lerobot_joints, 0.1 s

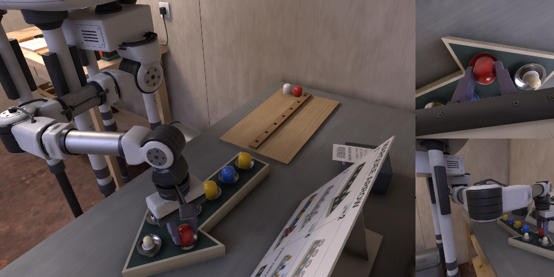R joints 105 90 -87 118 -92 88 -140, 558 -321 65, 8 -4 -100, -46 -89 0, 34. Torso joints 611. Base. Camera 831 -654 597, -42 72 -56, 89 46 -7
{"j1.pos": 105.1, "j2.pos": 89.6, "j3.pos": -87.1, "j4.pos": 117.8, "j5.pos": -92.2, "j6.pos": 88.5, "j7.pos": -140.2, "grip.pos": 31, "t1.pos": 610.7, "forward.pos": 0.0, "left.pos": 0.0, "turn_left.pos": 0.0}

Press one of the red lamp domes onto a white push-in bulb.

{"j1.pos": 105.0, "j2.pos": 89.8, "j3.pos": -86.9, "j4.pos": 117.6, "j5.pos": -91.9, "j6.pos": 88.6, "j7.pos": -140.3, "grip.pos": 40, "t1.pos": 611.0, "forward.pos": 0.0, "left.pos": 0.0, "turn_left.pos": 0.0}
